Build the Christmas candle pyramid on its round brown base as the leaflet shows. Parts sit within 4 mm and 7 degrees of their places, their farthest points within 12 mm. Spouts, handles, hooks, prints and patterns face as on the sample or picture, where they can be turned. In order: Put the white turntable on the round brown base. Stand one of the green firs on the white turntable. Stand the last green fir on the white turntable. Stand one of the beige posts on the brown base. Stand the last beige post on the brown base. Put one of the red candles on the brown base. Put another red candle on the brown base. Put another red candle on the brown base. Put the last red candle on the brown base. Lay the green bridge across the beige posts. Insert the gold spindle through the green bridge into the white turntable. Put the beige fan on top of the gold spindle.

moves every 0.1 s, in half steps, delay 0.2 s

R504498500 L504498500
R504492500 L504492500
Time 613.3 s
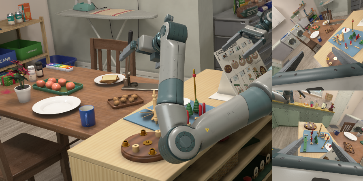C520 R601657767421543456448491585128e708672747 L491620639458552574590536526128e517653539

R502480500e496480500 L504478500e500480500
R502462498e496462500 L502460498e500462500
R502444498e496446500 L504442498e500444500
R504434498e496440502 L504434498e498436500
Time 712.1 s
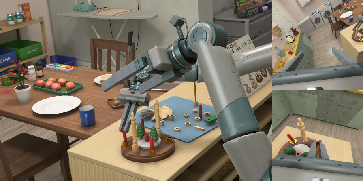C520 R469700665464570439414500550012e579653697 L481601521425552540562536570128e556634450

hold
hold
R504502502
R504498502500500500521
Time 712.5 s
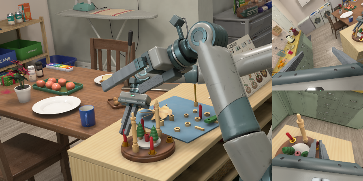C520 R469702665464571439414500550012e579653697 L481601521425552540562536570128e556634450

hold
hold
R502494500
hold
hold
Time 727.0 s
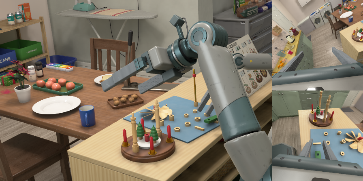C520 R559703707440568458445503583046e684661741 L481601521425552540562536570128e556634450

R592514591498476502500
R581512580496478502500
R568508565498482500500
R548506544498488500500
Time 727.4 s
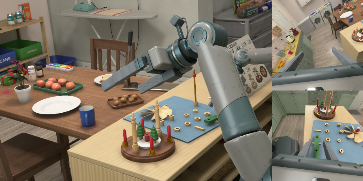C520 R575705724446567449434504575051e694652742 L481601521425552540562536570128e556634450

R530502528
R515502511500496500500
hold
hold
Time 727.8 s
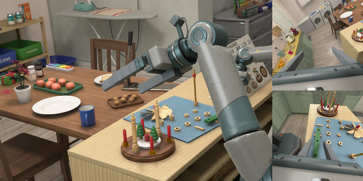C520 R581706730449566445430504571051e697650742 L481601521425552540562536570128e556634450

hold
R502498500
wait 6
R500500498
hold
hold
hold
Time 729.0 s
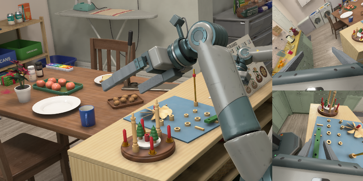C520 R581706730449566445429504571051e696651742 L481601521425552540562536570128e556634450

R498504494502500502500
R493512489502500504500
R484524479502500506500
R478532474502500506500
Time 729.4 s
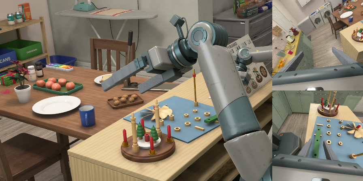C520 R581707729448566446429503571051e696651742 L481601521425552540562536570128e556634450

R475536470
R478534472
R480528478502502502500
R487520485
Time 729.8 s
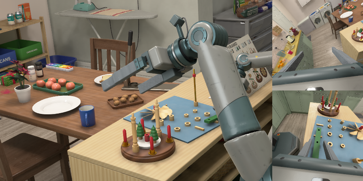C520 R576713724447566446429501571051e694657740 L481601521425552540562536570128e556634450

hold
R500504496500500500500
hold
hold
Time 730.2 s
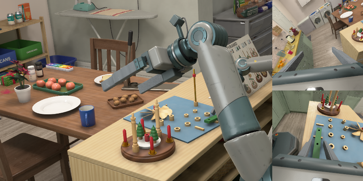C520 R574716722446566447430500571051e693659739 L481601521425552540562536570128e556634450

hold
R502498500500500500460
R502498500500500500460
R502498500500500500460
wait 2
R502498500500500500473
hold
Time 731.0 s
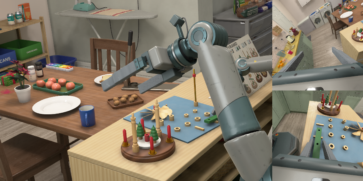C520 R574716722446566447430500571027e693659739 L481601521425552540562536570128e556634450

hold
R502494500
R502488500
R496474496
R489460491
R472444480500498500500
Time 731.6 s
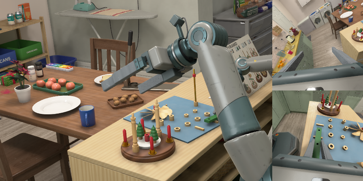C520 R575715723447566447430500571027e693659739 L481601521425552540562536570128e556634450

R455434466
R434430451502496500500
R419428441
R408428433502496500500
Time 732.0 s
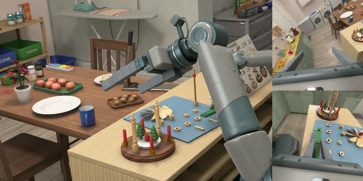C520 R569706719447566447429500570027e689657741 L481601521424552540562536570128e556634450

R404426432
R404426432500496500500
R406426432502496500500
R406426432502496500500
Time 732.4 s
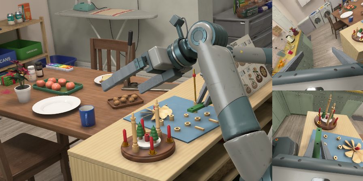C520 R550692706449567446427500569027e669661742 L481601521425552540562536570128e556634450

R404426430502496500500
R404428430
R404428432502496500500
R404432432
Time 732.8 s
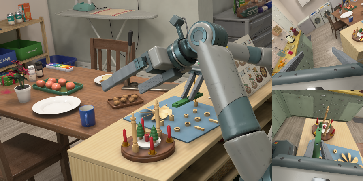C520 R533680694451568446426500567027e646661741 L481601521425552540562536570128e556634450

R402436430502496498500
R399446426
R395458424502496500500
R397472426502496500500
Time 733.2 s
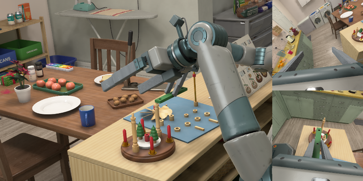C520 R515669682453569445424500565027e623657735 L481601521425552540562536570128e556634450

R402482430
R417494439502498500500
R434508453
R457516469
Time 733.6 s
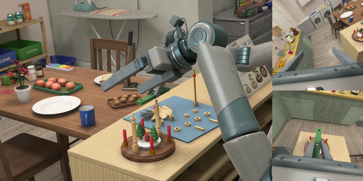C520 R497665669455570445422500563027e603652726 L481601521425552540562536570128e556634450

R479518486
R494512495
R500506500500500500500
R502502500
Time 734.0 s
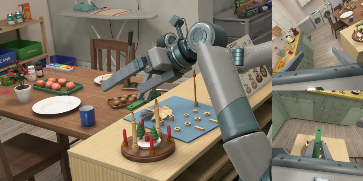C520 R491668665455570445422500563027e599653722 L481601521425552540562536570128e556634450

hold
hold
hold
hold
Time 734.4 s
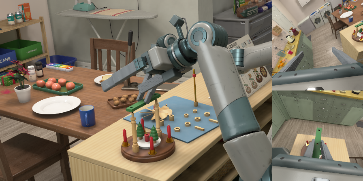C520 R491669665455571445422500563027e598653721 L481601521425552540562536570128e556634450

hold
R504496502
hold
R504496502
R504496502
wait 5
R504504502502500500500
R504510502
R504516502502500498500
R504518502
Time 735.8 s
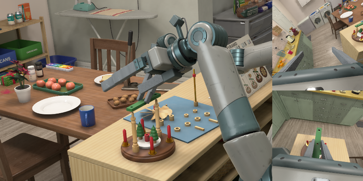C520 R491669666456571445422500563027e598653721 L481601521425552540562536570128e556634450

R504516502
R504514502
R504508502
R504508502502500500500
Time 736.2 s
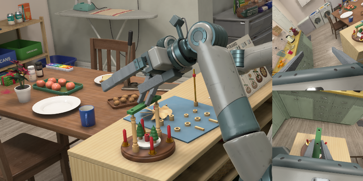C520 R492672666456572446422500563027e599654721 L481601521425552540562536570128e556634450

hold
hold
R502516502
R502524502
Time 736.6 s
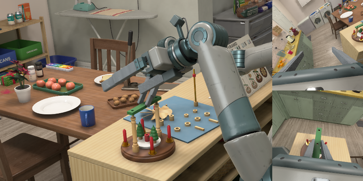C520 R492672666456571445422500563027e599654721 L481601521425552540562536570128e556634450

R502532500
R502538500
hold
R502518502
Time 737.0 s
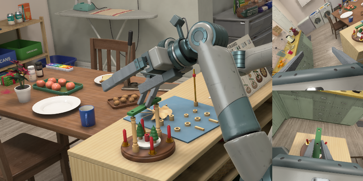C520 R492674666455571445422499563027e600655721 L481601521425552540562536570128e556634450

hold
hold
hold
R502524502
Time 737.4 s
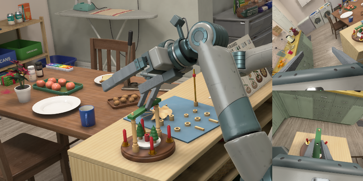C520 R492676666456572446422499563027e599655721 L481601521425552540562536570128e556634450

R502528502
R502534502
R502538502
hold
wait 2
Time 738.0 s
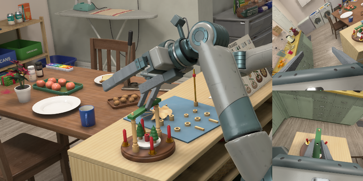C520 R492676666455571446422499563027e600656721 L482601521424552540562536570128e556634450

R502520502
R502504502500498498521
R502500502
hold
hold
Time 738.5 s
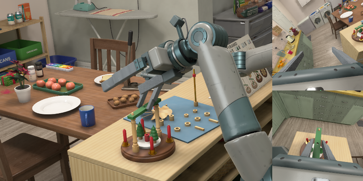C520 R491677666456571445422500562048e599656721 L480602521425552540562536570128e556634450

hold
hold
R502498502
hold
